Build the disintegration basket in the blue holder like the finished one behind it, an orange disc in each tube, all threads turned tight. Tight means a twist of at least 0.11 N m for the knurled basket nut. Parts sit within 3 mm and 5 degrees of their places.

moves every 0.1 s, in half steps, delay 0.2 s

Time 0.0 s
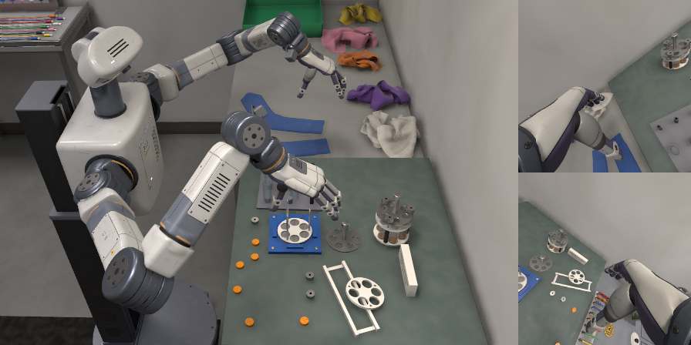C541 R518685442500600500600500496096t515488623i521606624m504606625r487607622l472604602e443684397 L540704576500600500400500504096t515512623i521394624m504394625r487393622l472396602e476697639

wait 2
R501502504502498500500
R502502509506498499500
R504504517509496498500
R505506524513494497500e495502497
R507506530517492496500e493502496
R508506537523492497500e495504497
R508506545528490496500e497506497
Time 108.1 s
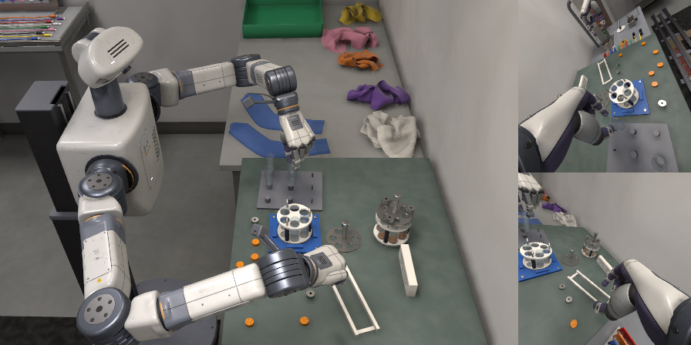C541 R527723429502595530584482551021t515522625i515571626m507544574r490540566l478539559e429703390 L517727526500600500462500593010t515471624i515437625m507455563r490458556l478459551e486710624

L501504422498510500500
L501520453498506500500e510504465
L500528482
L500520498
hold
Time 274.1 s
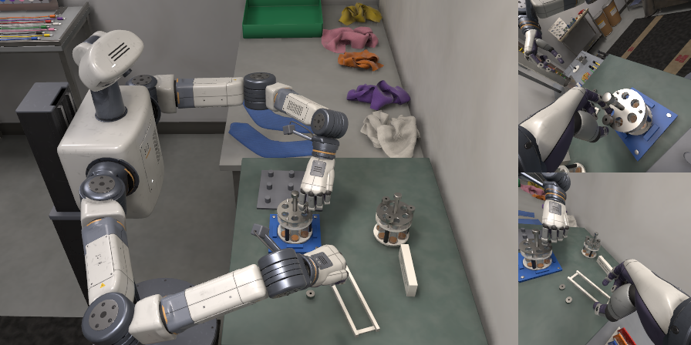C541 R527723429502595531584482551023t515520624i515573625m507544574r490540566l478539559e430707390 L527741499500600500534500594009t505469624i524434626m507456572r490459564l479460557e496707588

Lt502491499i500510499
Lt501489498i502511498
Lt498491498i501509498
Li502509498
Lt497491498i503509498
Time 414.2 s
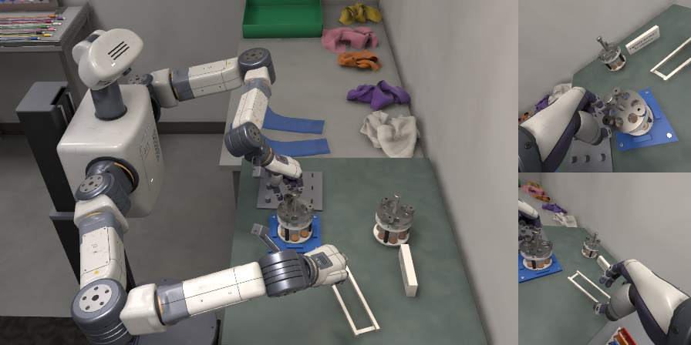C541 R527723429501595531584482551038t514520625i524573625m506573625r490540566l478539560e427697390 L513740509500600500401500483013t514473625i517434626m507455571r490459564l478460558e495689588

Lt500489498i501511498
Lt498491498
Lt498491498i502509498
Lt497491498i503509498
Lt496490498i504510498
Lt496489498i505510497
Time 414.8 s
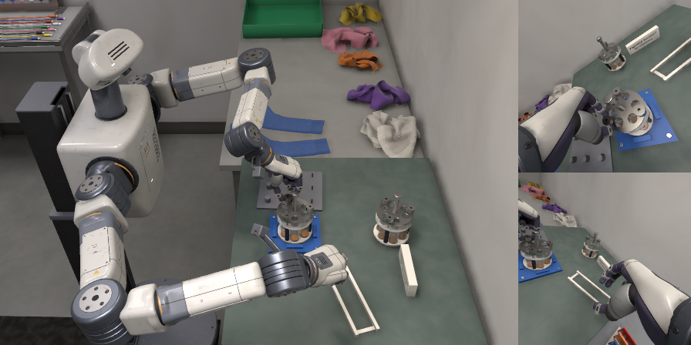C541 R527723429501595531584482551038t514520625i524573625m506573625r490540566l478539560e427697390 L513740509500600500401500483007t515469624i516438625m507455571r490459564l478460558e495689588

Lt496488498i504511497
Lt497488498i503511497
Lt498487498i501511497
Li500511497
Lt496499500i503502500
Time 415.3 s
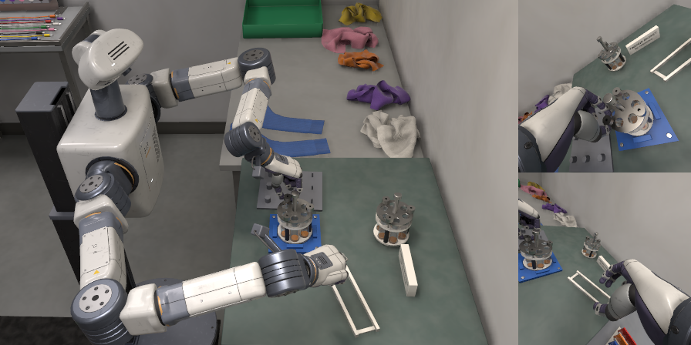C541 R527723429501595531584482551038t514520625i524573625m506573625r490540566l478539560e427697390 L513740509500600500401500483003t507466625i524441626m507455571r490459564l478460558e495689588

Lt495502500i504499500
Lt497503500i503498500
Lt502506500i498495500
Lt509507500i491493500
Lt514507500i487494500
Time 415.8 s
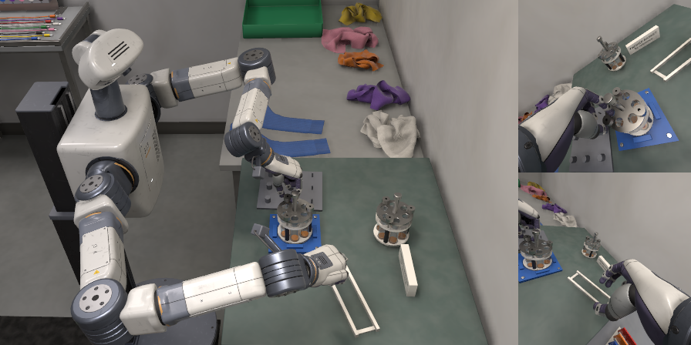C541 R527723429501595531584482551038t514520625i524573625m506573625r490540566l478539560e427697390 L513740509500600500401500483003t501466625i529441626m507455571r490459564l478460558e495689588

Lt512503499i489498499
Lt507498499i495503499
Lt503492498i500508498
Lt501489498i501511498
Lt498490498i501510498
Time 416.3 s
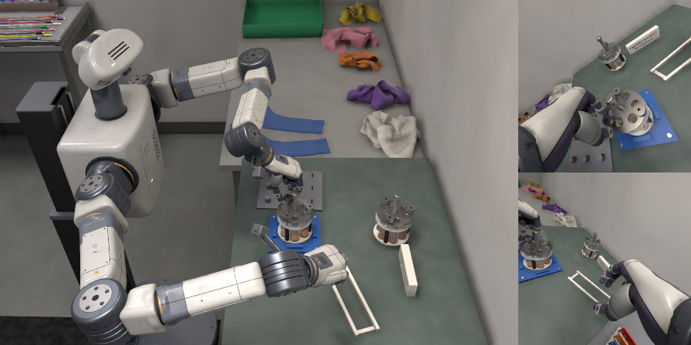C541 R527723429501595531584482551038t514520625i524573625m506573625r490540566l478539560e427697390 L513740509500600500401500483012t516472624i515435625m507455571r490459564l478460558e495689588

hold
Lt497491498i502509498
Lt497490498i504509497
Lt496489498i505510497
Lt496489498i505510497
Lt497488498i504511497
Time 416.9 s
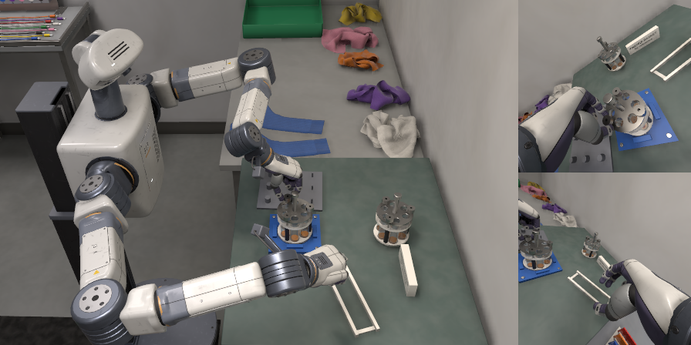C541 R527723429501595531584482551038t514520625i524573625m506573625r490540566l478539560e427697390 L513740509500600500401500483007t514469624i517439626m507455571r490459564l478460558e495689588

Lt498488498i502512497
Lt499488498
Lt496497500i502503500
Lt495501500i504500500
Lt496502500i504499500
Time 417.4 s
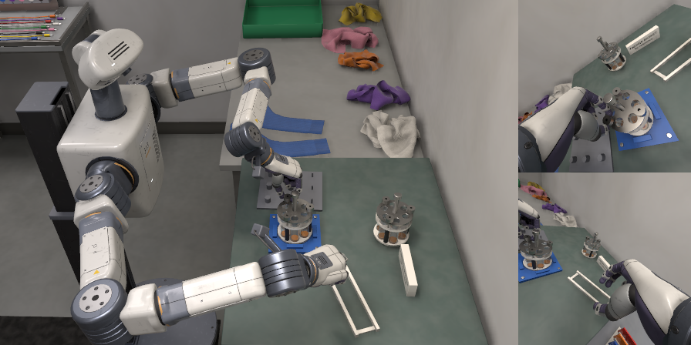C541 R527723429501595531584482551038t514520625i524573625m506573625r490540566l478539560e427697390 L513740509500600500401500483001t505465624i526442626m507455571r490459564l478460558e495689588

Lt500505500i500496500
Lt507507500i494493500
Lt513507500i488493500
Lt514505500i488495500
Lt509500499i492501499
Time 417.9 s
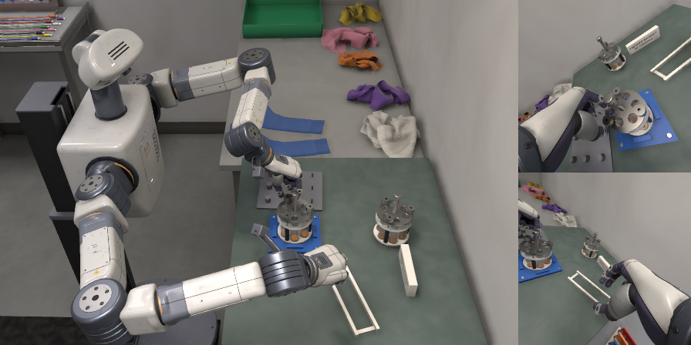C541 R527723429501595531584482551038t514520625i524573625m506573625r490540566l478539560e427697390 L513740509500600500401500483007t503468625i527438626m507455571r490459564l478460558e495689588

Lt504494499i498507499
Lt501489498i501511498
Lt498490498i501510498
Li501509498
Lt498491498i502509498
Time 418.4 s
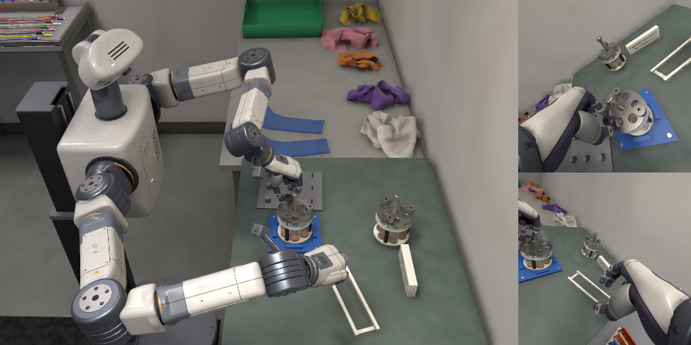C541 R527723429501595531584482551038t514520625i524573625m506573625r490540566l478539560e427697390 L513740509500600500401500483007t516469624i516438625m507455571r490459564l478460558e495689588

Lt497491498i503509497
Lt496490498i504509497
Lt495489498i504510497
Lt496488498i504511497
Lt497487498i503511497
Li502511497
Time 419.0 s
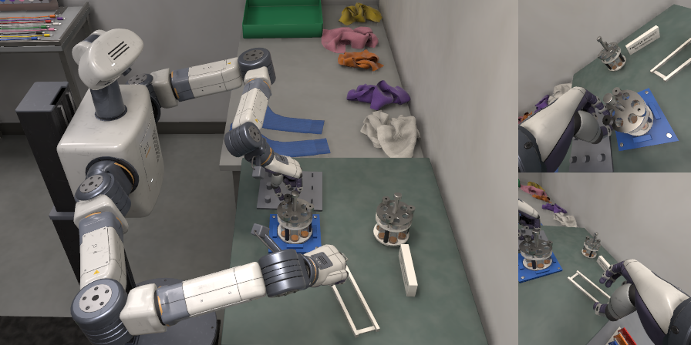C541 R527723429501595531584482551038t514520625i524573625m506573625r490540566l478539560e427697390 L513740509500600500401500483006t511468625i520439625m507455571r490459564l478460558e495689588

Lt496497500i502503500
Lt496499500i503501500
Lt495502500i504499500
Lt498503500i502498500
Lt504506500i497494500
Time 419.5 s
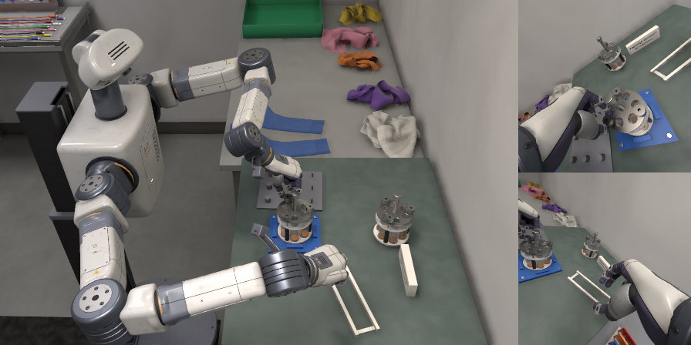C541 R527723429501595531584482551038t514520625i524573625m506573625r490540566l478539560e427697390 L513740509500600500401500483001t503464625i527442626m507455571r490459564l478460558e495689588

Lt511507500i490493500
Lt514506500i486494500
Lt511502499i490499499
Lt506497499i496504499
Lt502491498i500509498
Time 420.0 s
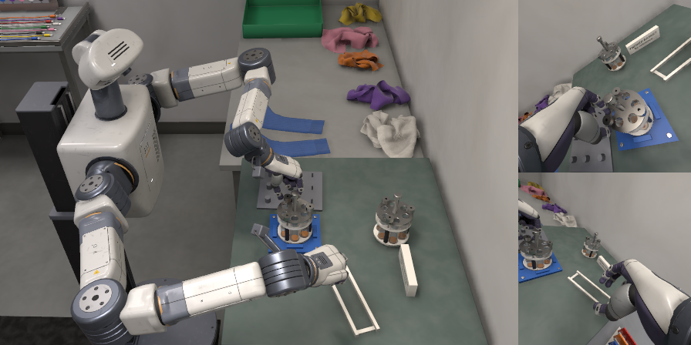C541 R527723429501595531584482551038t514520625i524573625m506573625r490540566l478539560e427697390 L513740509500600500401500483012t511471625i520434626m507455571r490459564l478460558e495689588

Lt500489498i501511498
Lt498491498
Lt498491498i502509498
Lt497491498i503509498
Lt497490498i504509498
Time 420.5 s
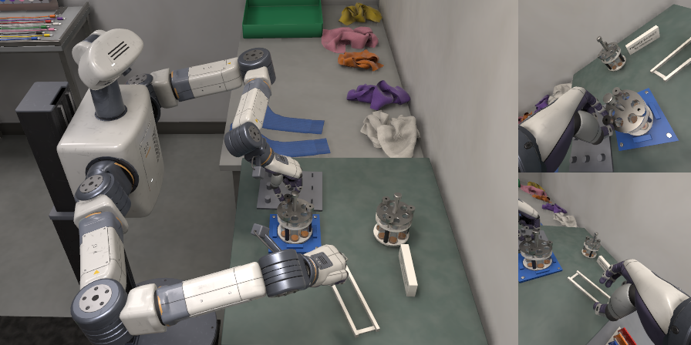C541 R527723429501595531584482551038t514520625i524573625m506573625r490540566l478539560e427697390 L513740509500600500401500483007t516469624i515438625m507455571r490459564l478460558e495689588

Lt496489498i504510497
Lt496488498i504511497
Lt496488498i503511497
Lt498487498i502512497
Lt500488498
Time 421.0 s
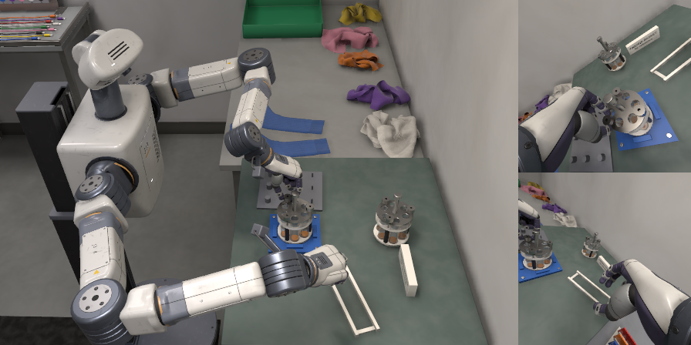C541 R527723429501595531584482551038t514520625i524573625m506573625r490540566l478539560e427697390 L513740509500600500401500483005t509467625i522440626m507455571r490459564l478460558e495689588

Lt497498500i503502500
Lt495501500i504499500
Lt496503500i503498500
Lt501505500i499496500
Lt508507500i492493500
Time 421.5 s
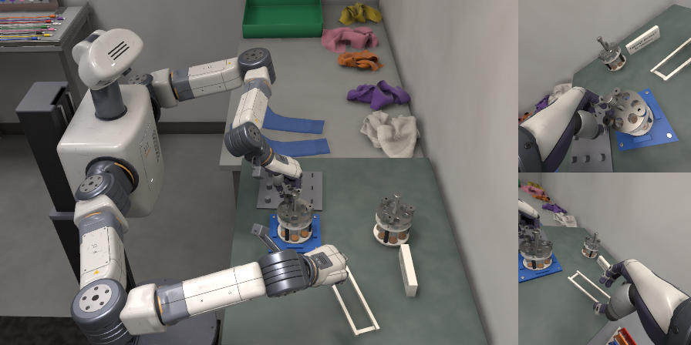C541 R527723429501595531584482551038t514520625i524573625m506573625r490540566l478539560e427697390 L513740509500600500401500483002t502465625i529442626m507455571r490459564l478460558e495689588

Lt513507500i487494500
Lt513505500i489496500
Lt508499499i494502499
Lt504493498i499507498
Lt501489498i501511498
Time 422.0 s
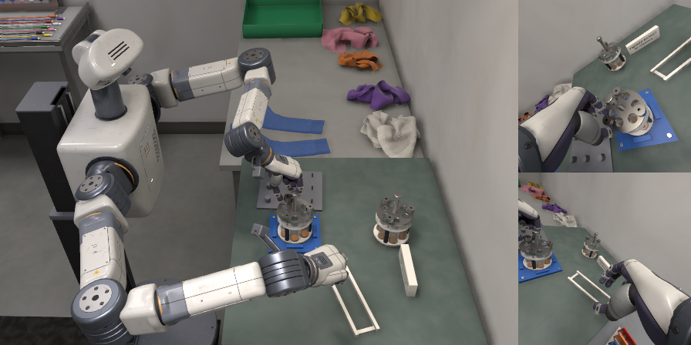C541 R527723429501595531584482551038t514520625i524573625m506573625r490540566l478539560e427697390 L513740509500600500401500483013t516472625i516434626m507455571r490459564l478460558e495689588

Lt498490498i501510498
hold
Lt497491498i502509498
Lt497490498i503509498
Lt496490498i504510497
Lt496489498i505510497
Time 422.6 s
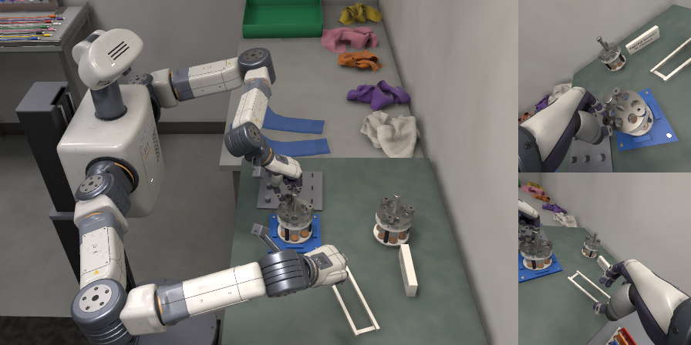C541 R527723429501595531584482551038t514520625i524573625m506573625r490540566l478539560e427697390 L513740509500600500401500483007t515469624i516439626m507455571r490459564l478460558e495689588

Lt496488498i504511497
Lt497487498i503511497
Li501511497
Lt496497500i502503500
Lt495500500i503500500
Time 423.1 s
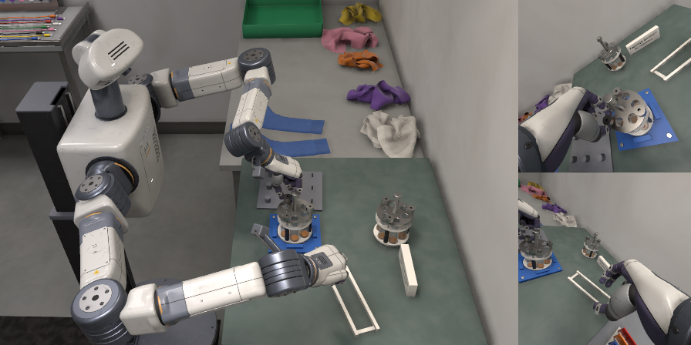C541 R527723429501595531584482551038t514520625i524573625m506573625r490540566l478539560e427697390 L513740509500600500401500483003t507466625i524441626m507455571r490459564l478460558e495689588

Lt495502500i504499500
Lt499504499i501497499
Lt505506500i495494500
Lt512507500i489493500
Lt514506500i487495500
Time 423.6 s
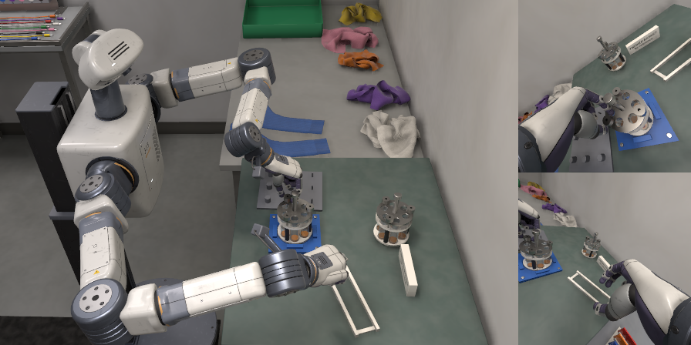C541 R527723429501595531584482551038t514520625i524573625m506573625r490540566l478539560e427697390 L513740509500600500401500483003t501466624i529441625m507455571r490459564l478460558e495689588

Lt511501500i492500500
Lt505495499i497505499
Lt502490498i501510498
Lt500489498i501511498
Lt498491498
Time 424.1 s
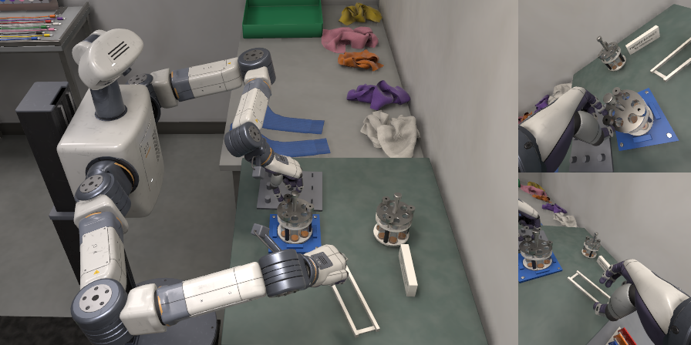C541 R527723429501595531584482551038t514520625i524573625m506573625r490540566l478539560e427697390 L513740509500600500401500483010t517471624i516436625m507455571r490459564l478460558e495689588

Lt497491498i501509498
Lt497491498i503509497
Lt496490498i504509497
Lt496489498i505510497
Lt496488498
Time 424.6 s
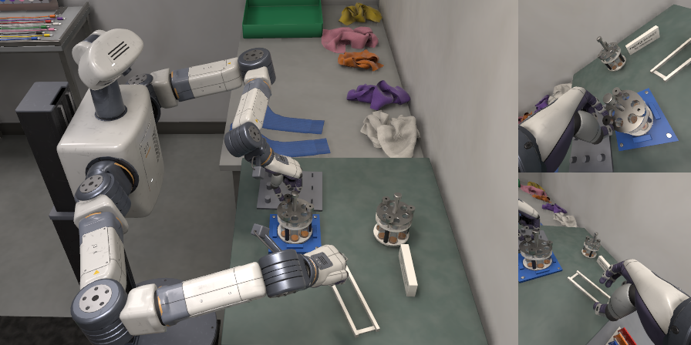C541 R527723429501595531584482551038t514520625i524573625m506573625r490540566l478539560e427697390 L513740509500600500401500483007t514469625i517439625m507455571r490459564l478460558e495689588

Lt497487498i503511497
Li502512497
Lt500488498
Lt496499500i503502500
Lt495501500i504499500
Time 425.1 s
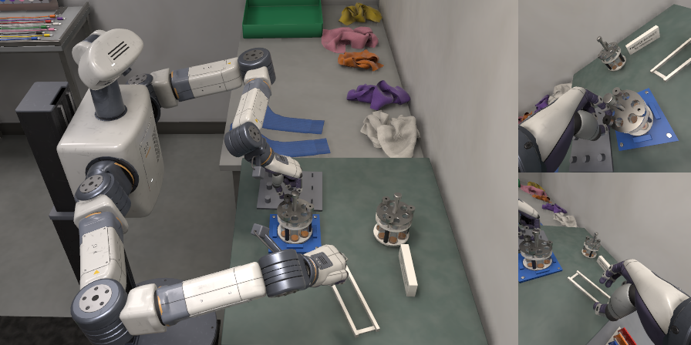C541 R527723429501595531584482551038t514520625i524573625m506573625r490540566l478539560e427697390 L513740509500600500401500483001t505464625i526442626m507455571r490459564l478460558e495689588

Lt497503500i503498500
Lt502506500i498495500
Lt509507500i491493500
Lt513507500i486494500
Lt512503499i489497499
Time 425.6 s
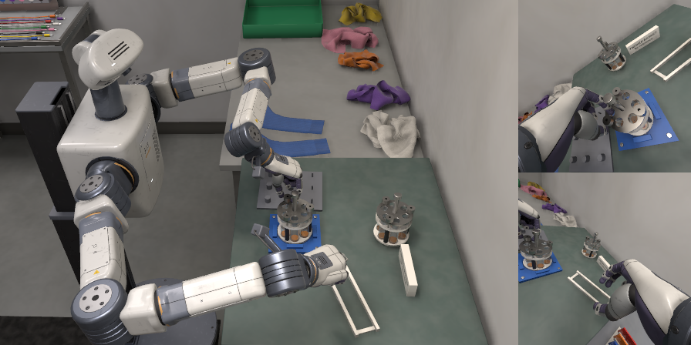C541 R527723429501595531584482551038t514520625i524573625m506573625r490540566l478539560e427697390 L513740509500600500401500483006t503468625i528439626m507455571r490459564l478460558e495689588

Lt507498499i495503499
Lt503492498i500508498
Lt501489498i501511498
Lt498490498i501510498
hold
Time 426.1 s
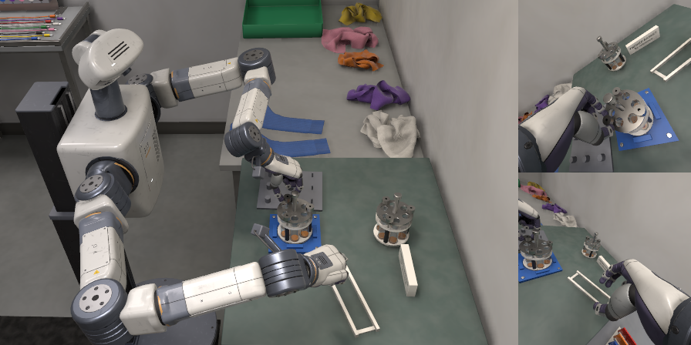C541 R527723429501595531584482551038t514520625i524573625m506573625r490540566l478539560e427697390 L513740509500600500401500483008t516469624i516438625m507455571r490459564l478460558e495689588

Lt497491498i502509498
Lt497490498i504509498
Lt496489498i505510498
Lt496488498i505510497
Lt496488498i503511497
Lt498488498i502512497
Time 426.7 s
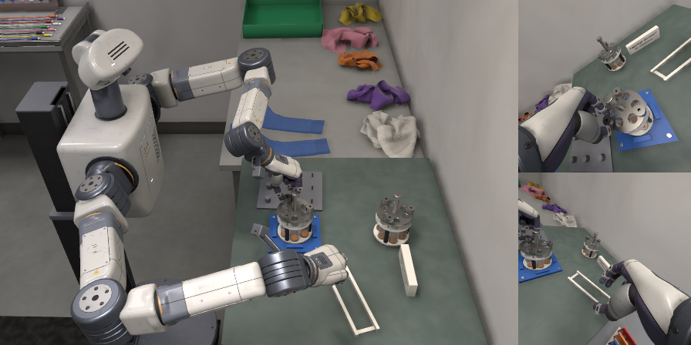C541 R527723429501595531584482551038t514520625i524573625m506573625r490540566l478539560e427697390 L513740509500600500401500483006t512468625i520439626m507455571r490459564l478460558e495689588

Lt500488498
Lt497497500i503503500
Lt495500500i504500500
Lt495502499i504499499
Lt500504499i500496499
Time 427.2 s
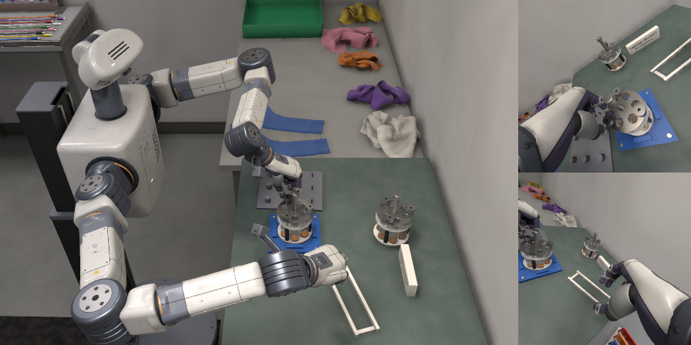C541 R527723429501595531584482551038t514520625i524573625m506573625r490540566l478539560e427697390 L513740509500600500401500483001t504464625i527442626m507455571r490459564l478460558e494689588

Lt507507500i494493500
Lt513508500i488493500
Lt514506500i488495500
Lt509500500i492501500
Lt504494499i497506499
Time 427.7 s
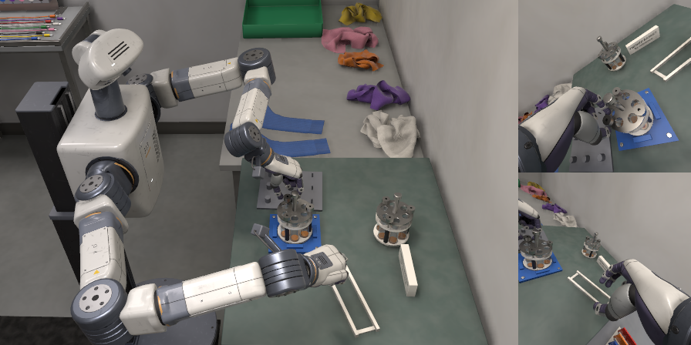C541 R527723429501595531584482551038t514520625i524573625m506573625r490540566l478539560e427697390 L513740509500600500401500483012t511472624i521435625m507455571r490459564l478460558e495689588

Lt501489498i501511498
Lt498490498i501511498
hold
Lt498491498i502509498
Lt497490498i503509497
Lt496490498i504509497
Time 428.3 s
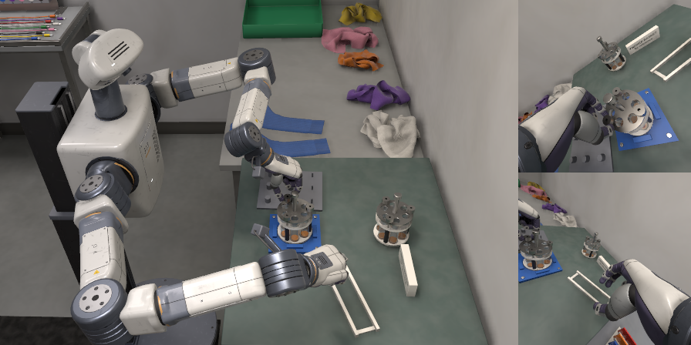C541 R527723429501595531584482551038t514520625i524573625m506573625r490540566l478539560e427697390 L513740509500600500401500483007t516469624i515439626m507455571r490459564l478460558e495689588

Lt495489498i504510497
Lt496488498i505511497
Lt497487498
Li502512497
Lt496497500i502503500
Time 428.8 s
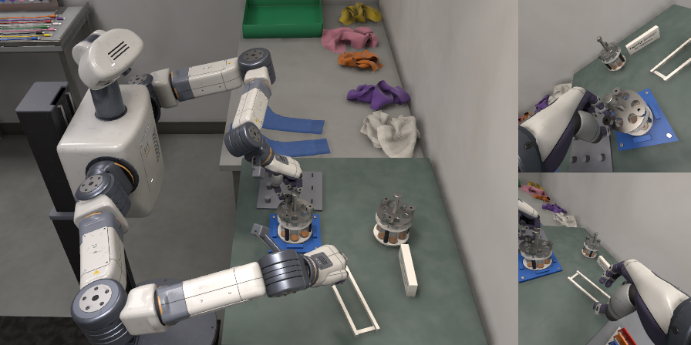C541 R527723429501595531584482551038t514520625i524573625m506573625r490540566l478539560e427697390 L513740509500600500401500483005t509467625i522439626m507455571r490459564l478460558e495689588

Lt496499500i503501500
Lt495502500i504499500
Lt498503499i502498499
Lt503506500i496494500
Lt511507500i490493500
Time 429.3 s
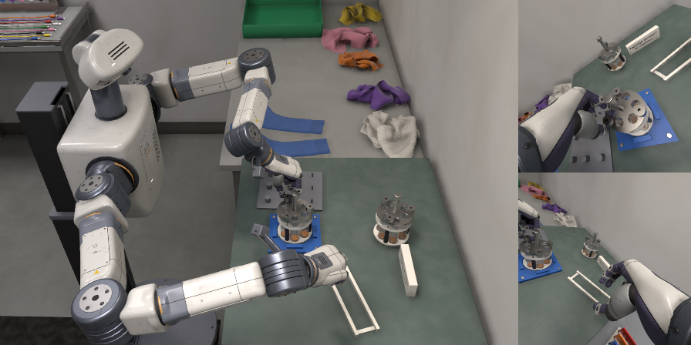C541 R527723429501595531584482551038t514520625i524573625m506573625r490540566l478539560e427697390 L513740509500600500401500483001t502465625i528442626m507455571r490459564l478460558e495689588

Lt514506500i486494500
Lt511502500i490499500
Lt506497499i496504499
Lt502491498i500510498
Lt501489498i502511498
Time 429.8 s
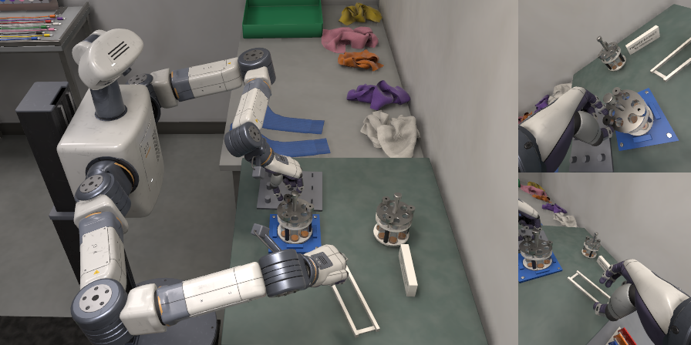C541 R527723429501595531584482551038t514520625i524573625m506573625r490540566l478539560e427697390 L513740509500600500401500483012t515472624i515434626m507455571r490459564l478460558e495689588

Lt498491498i501509498
Lt498491498i502509498
Lt497491498i502509498
Lt497490498i504509497
Lt496489498i505510497
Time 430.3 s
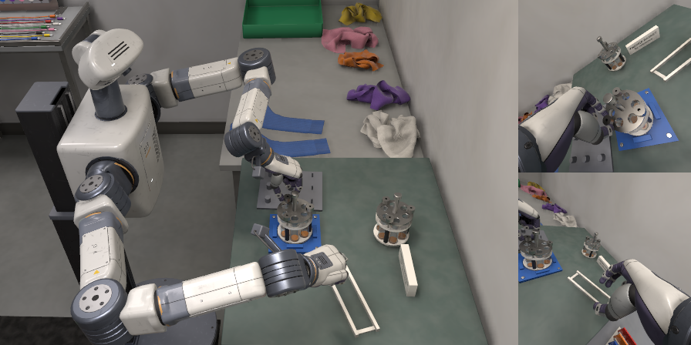C541 R527723429501595531584482551038t514520625i524573625m506573625r490540566l478539560e427697390 L513740509500600500401500483007t515469624i516439625m507455571r490459564l478460558e495689588

Lt496488498i505511497
Lt496488498i503511497
Lt498488498i501511497
Lt500488498i500511497
Lt497498500i503502500
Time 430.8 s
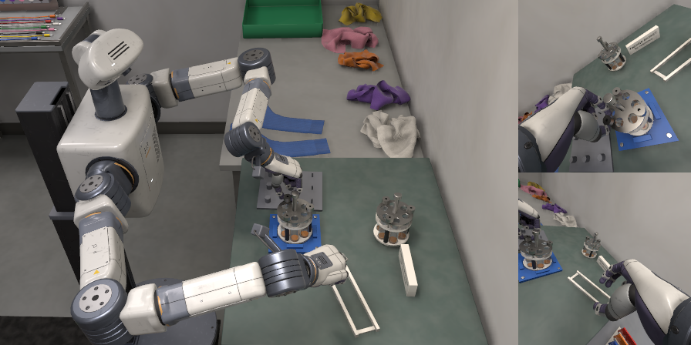C541 R527723429501595531584482551038t514520625i524573625m506573625r490540566l478539560e427697390 L513740509500600500401500483003t507466625i524441626m507455571r490459564l478460558e495689588

Lt495501500i504499500
Lt496503500
L500502500t501505500i499496500
Lt508507500i493493500
Lt513507500i487493500
